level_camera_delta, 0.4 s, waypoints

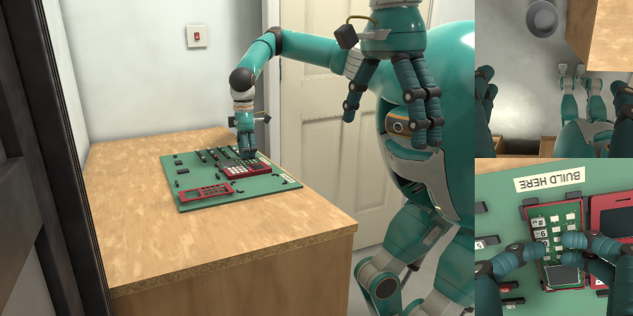R 8 326 917, 0 100 0, 24 0 -97, 14, tips 0 -17 132, 12 15 131, -12 14 131. L 198 112 434, 0 100 0, -31 0 95, 126, tips 0 75 145, 12 -74 147, -12 -74 147. Base. Camera 354, -2 33 94, 100 5 0

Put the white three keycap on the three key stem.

R494477569497502499499t500501497i500500500m500500500 L500499500500500500500 B500500500
